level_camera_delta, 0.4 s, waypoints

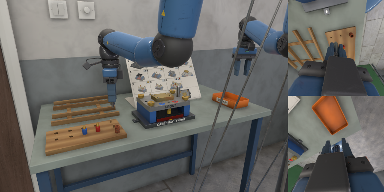R 479 201 958, 0 100 0, 100 0 2, 37. L -128 250 741, -1 100 0, 4 0 -100, 17. Base. Camera 384, 0 31 95, 100 1 0

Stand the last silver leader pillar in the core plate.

R500500500 L584489550500504500491 B500500500
